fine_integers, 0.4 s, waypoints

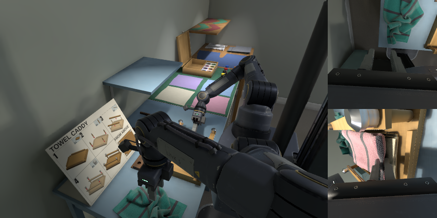R 331 -199 68, 0 75 -67, 0 -67 -75, 8. L 294 330 283, 0 0 -100, -1 -100 0, 37. Base. Camera 125 654 794, 34 -77 -54, -91 -41 0
33089,-19880,6776,-23010,-38,21,821,29387,33022,28286,31396,-147,11,3703,0,0,0

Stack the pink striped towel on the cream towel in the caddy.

33089,-19679,6713,-22981,-32,33,455,29404,33100,28247,31391,-146,13,3703,2,-46,-2
